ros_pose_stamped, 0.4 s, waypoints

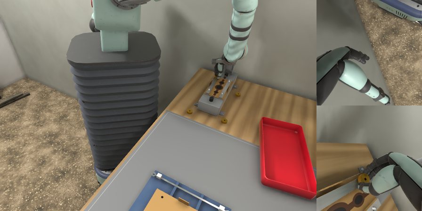R 453 -97 839, 1 1 -100, 19 98 1, 18, tips 15 23 105, 20 55 105, 5 53 105. L -102 384 499, -68 30 -67, -70 0 71, 81, tips 13 10 103, 18 -89 104, 3 -89 105. Base. Camera -2 -906 1366, 15 75 -64, 98 -17 3
right_pose: {position: {x: 0.4526, y: -0.0969, z: 0.8390}, orientation: {x: 0.095, y: 0.995, z: 0.003, w: 0.003}}
right_gripper: {position: 0.0179}
right_thumb: {thumb_x: 0.0152, thumb_y: 0.0232, thumb_z: 0.1046}
right_index: {index_x: 0.0200, index_y: 0.0547, index_z: 0.1048}
right_middle: {middle_x: 0.0052, middle_y: 0.0528, middle_z: 0.1051}
left_pose: {position: {x: -0.1024, y: 0.3842, z: 0.4992}, orientation: {x: 0.604, y: -0.685, z: -0.370, w: 0.172}}
left_gripper: {position: 0.0806}
left_thumb: {thumb_x: 0.0127, thumb_y: 0.0103, thumb_z: 0.1033}
left_index: {index_x: 0.0178, index_y: -0.0890, index_z: 0.1043}
left_middle: {middle_x: 0.0034, middle_y: -0.0895, middle_z: 0.1053}
base: {forward: 0.0000, left: 0.0000, turn_left: 0.000}

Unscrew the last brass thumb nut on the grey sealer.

right_pose: {position: {x: 0.4518, y: -0.0964, z: 0.8393}, orientation: {x: -0.170, y: 0.985, z: 0.004, w: -0.001}}
right_gripper: {position: 0.0023}
right_thumb: {thumb_x: 0.0132, thumb_y: 0.0412, thumb_z: 0.0985}
right_index: {index_x: 0.0185, index_y: 0.0465, index_z: 0.1019}
right_middle: {middle_x: 0.0044, middle_y: 0.0448, middle_z: 0.1011}
left_pose: {position: {x: -0.1021, y: 0.3833, z: 0.4999}, orientation: {x: 0.604, y: -0.684, z: -0.371, w: 0.171}}
base: {forward: 0.0002, left: 0.0000, turn_left: 0.000}
